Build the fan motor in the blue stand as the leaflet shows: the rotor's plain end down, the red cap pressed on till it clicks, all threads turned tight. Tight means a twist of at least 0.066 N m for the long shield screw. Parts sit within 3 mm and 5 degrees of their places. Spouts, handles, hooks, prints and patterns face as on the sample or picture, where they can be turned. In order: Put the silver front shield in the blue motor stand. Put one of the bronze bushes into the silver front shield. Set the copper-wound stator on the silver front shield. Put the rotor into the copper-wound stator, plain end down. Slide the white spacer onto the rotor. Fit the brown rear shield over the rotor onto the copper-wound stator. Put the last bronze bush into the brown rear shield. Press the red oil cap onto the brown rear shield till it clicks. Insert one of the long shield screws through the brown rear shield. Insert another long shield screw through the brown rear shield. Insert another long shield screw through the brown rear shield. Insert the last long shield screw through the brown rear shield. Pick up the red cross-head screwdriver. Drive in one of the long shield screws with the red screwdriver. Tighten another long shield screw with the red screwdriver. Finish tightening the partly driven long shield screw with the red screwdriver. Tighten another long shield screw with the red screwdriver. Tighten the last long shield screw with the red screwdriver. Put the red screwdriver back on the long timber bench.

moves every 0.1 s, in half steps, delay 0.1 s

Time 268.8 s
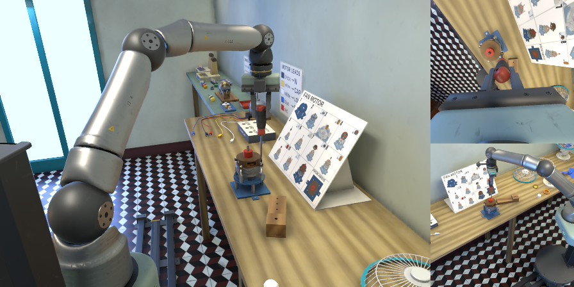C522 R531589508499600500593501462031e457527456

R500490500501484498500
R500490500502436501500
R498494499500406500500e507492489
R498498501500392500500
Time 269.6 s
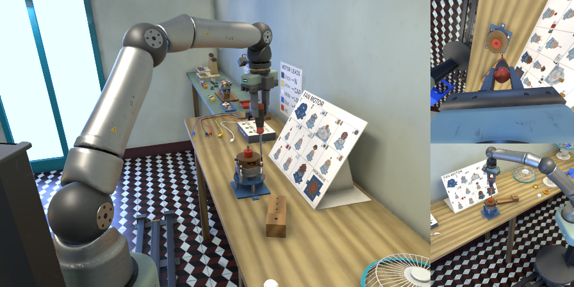C522 R530587508501600500567500575031e460523451

R497498497499392502500
R499498498499392502500
R499498498500390500500
R499500498500390500500
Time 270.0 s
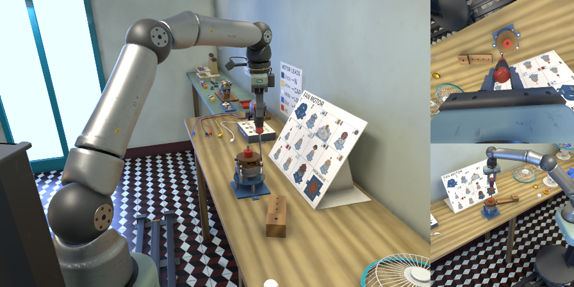C522 R530587508500600500490500599031e463521447

R499498496500390500500
R503498497500390500500
R502498499500390500500
R501498498500390500500
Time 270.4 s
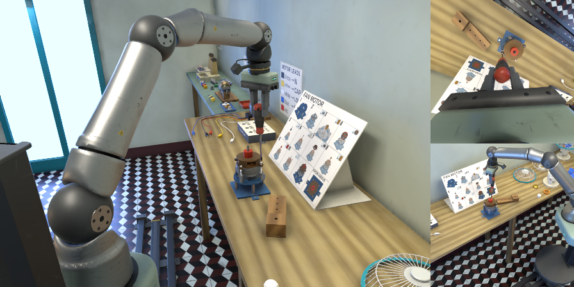C522 R530587507500600500419500559031e466520443

R501498498500392500500
R502498499500392500500
R502498501500390500500
R502498501500390500500
